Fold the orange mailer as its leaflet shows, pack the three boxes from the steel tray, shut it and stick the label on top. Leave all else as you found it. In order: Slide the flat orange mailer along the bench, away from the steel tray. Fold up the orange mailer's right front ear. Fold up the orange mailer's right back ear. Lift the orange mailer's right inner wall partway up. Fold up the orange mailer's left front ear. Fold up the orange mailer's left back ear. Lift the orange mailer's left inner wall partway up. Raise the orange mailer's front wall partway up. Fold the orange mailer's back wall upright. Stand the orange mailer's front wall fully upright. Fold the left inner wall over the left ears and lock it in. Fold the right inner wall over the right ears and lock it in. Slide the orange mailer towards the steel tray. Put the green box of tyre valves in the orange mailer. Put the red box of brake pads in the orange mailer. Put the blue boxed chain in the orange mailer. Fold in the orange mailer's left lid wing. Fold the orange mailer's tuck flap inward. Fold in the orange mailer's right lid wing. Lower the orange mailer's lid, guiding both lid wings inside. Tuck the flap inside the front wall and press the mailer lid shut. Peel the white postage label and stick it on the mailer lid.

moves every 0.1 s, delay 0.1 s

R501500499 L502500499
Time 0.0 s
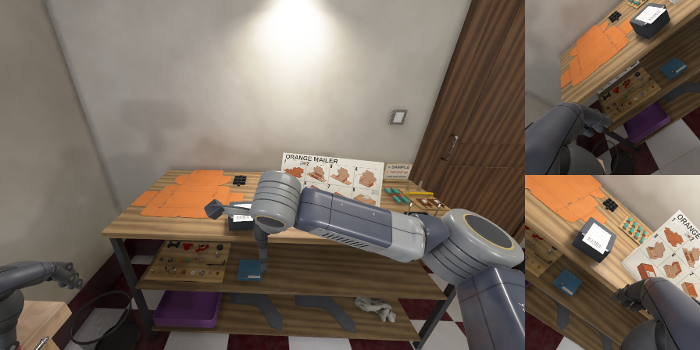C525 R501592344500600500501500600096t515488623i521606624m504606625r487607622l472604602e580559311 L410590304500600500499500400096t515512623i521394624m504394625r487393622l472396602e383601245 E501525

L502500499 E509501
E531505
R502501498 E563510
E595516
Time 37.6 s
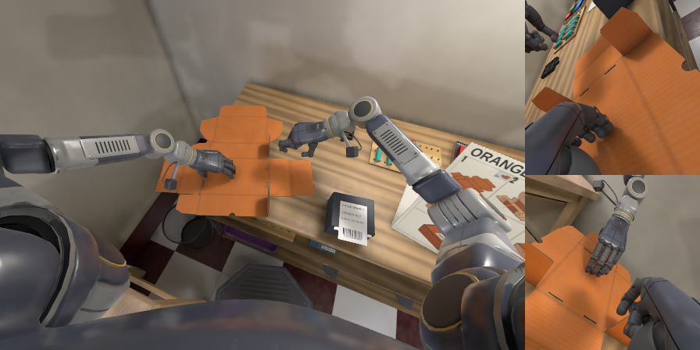C559 R526635351477597504403477505030t516516607i516578607m506544574r490540566l479539560e599598286 L459655342501599512401502490078t504497623i520404625m504404625r488403622l473406607e385562294 E506559

R527530487497498495500e506507485
R519542490e499514485
R512547493e494517487
R504538496e493513493
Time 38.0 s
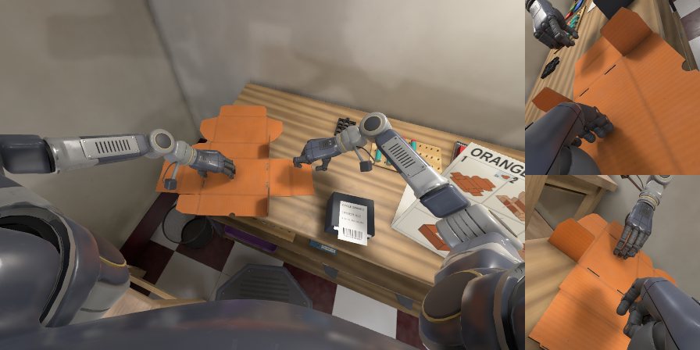C559 R538650345482598500402482503030t516516607i516578607m506544574r490540566l479539560e602601279 L459656342501599512401502490078t504497623i520404625m504404625r488403622l473406607e385562294 E506559

R497523499
R491510500
R488503500
R489500501
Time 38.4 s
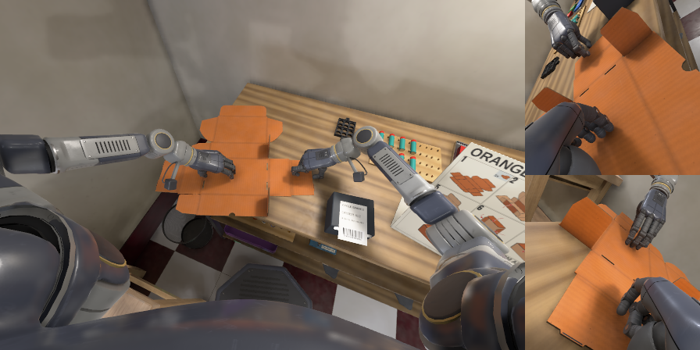C559 R536659344483598500402483503030t516515607i516578607m506544574r490540566l479539560e599605277 L459656342501599512401502490078t504497623i520404625m504404625r488403622l473406607e385562294 E506559

R490500500t499501500
Rt499503499
hold
R493501500500499501500t498505498
hold
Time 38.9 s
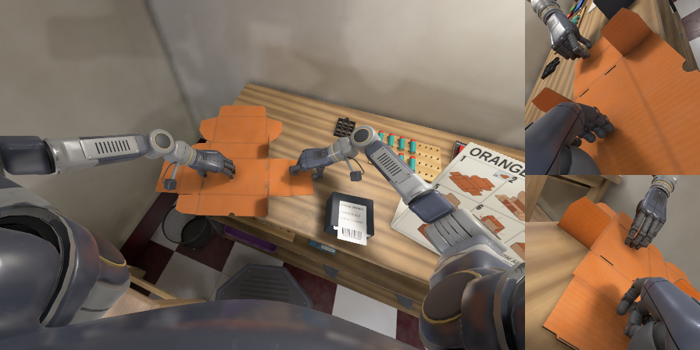C559 R535659345484599501401483503033t517513608i516578607m506544574r490540566l479539560e598605278 L459656342501599512401502490079t503498623i520405625m504405625r488403622l473406607e384562294 E506559

Rt498506498
hold
R491500500t497506498
R490500500t497506498
R490497500t497507497
R490494499
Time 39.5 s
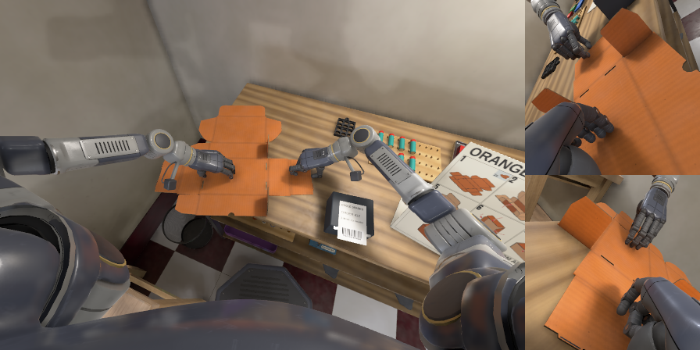C559 R535659345484599501401484503032t516514608i516578607m506544574r490540566l479539560e598605278 L458656342501599512401502490079t504499623i520405625m504405625r488403622l473406607e384562294 E506559

R490488499t498507496
R489484499t498507496
R486479499t499507496e503493505
R480476500e503491508
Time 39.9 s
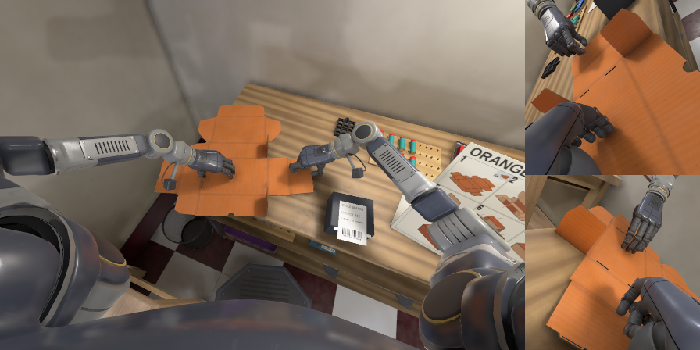C559 R534654345483599501401483503030t515516608i516578607m506544574r490540566l479539560e599604278 L458656342501599512401503490080t505500623i520406625m504404625r488403622l473406607e384562293 E506559

R474477500t499506496
R472480500
R487488499
R508498500t500500499
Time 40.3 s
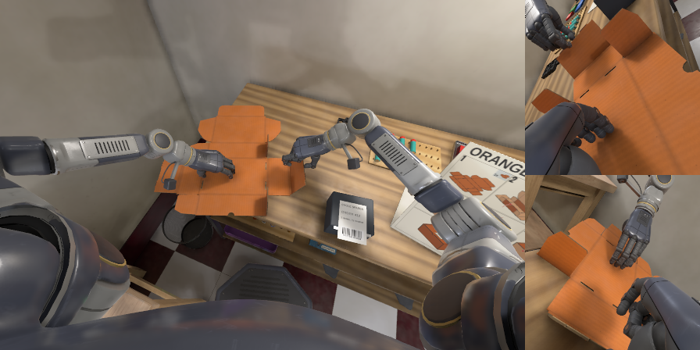C559 R527643345483599501401483502024t515522604i516578607m506544574r490540566l479539560e600600282 L459655342501599512401503490080t505500623i520406625m504404625r488403622l473406607e385562294 E506559

R523512500t501496502
R525527499t502494502
R516534499t501495502e497509492
R503532500e494507498
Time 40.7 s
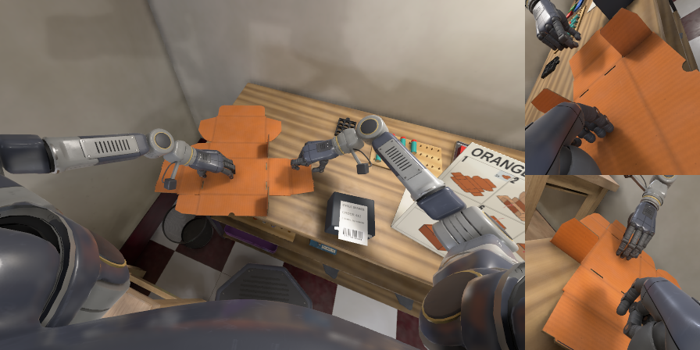C559 R536651345482598500402482503027t516518606i516578607m506544574r490540566l479539560e601603278 L459655342501599512401502490080t505499623i520405625m504404625r488403622l473406607e385562294 E506559

R487519501t500498501e492506503
R477504501e493503507
R478486503e497496509
R484473504e501491510
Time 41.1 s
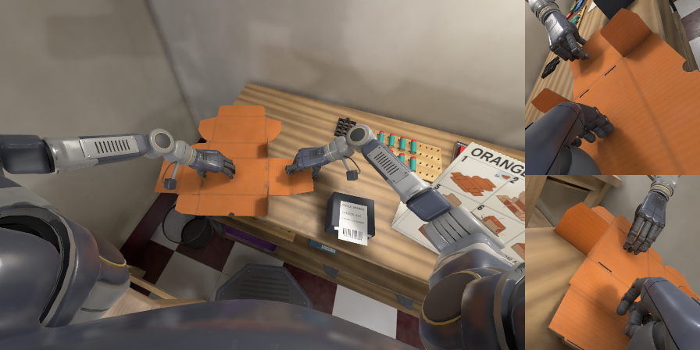C559 R531657345482598500402482502030t516516607i516578607m506544574r490540566l479539560e598605279 L459655342501599512401502490080t505500623i520405625m504404625r488403622l473406607e385562294 E506559

R485469503e503489509
R483470501e501489510
R479472501t500501499e499490512
R477474501e497490513
